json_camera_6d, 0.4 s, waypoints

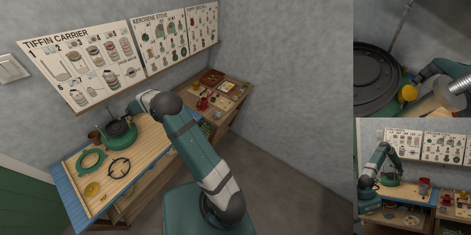R -321 22 874, -15 71 69, -48 -66 58, 18, tips 12 23 124, 15 67 125, 7 44 64. Base. Camera 773, 0 -66 -75
{"arm": {"position": [-0.321, 0.022, 0.874], "rotation": [-0.862, 0.244, -0.444, -0.484, -0.658, 0.577], "gripper": 0.018, "thumb": [0.012, 0.023, 0.124], "index": [0.015, 0.067, 0.125], "middle": [0.007, 0.044, 0.064]}, "base": [0.000, 0.000, 0.000]}

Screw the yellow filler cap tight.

{"arm": {"position": [-0.319, 0.021, 0.874], "rotation": [-0.869, -0.217, -0.444, -0.145, -0.746, 0.650], "gripper": 0.003, "thumb": [0.018, 0.037, 0.121], "index": [0.017, 0.054, 0.121], "middle": [0.007, 0.045, 0.063]}, "base": [0.000, 0.000, 0.000]}
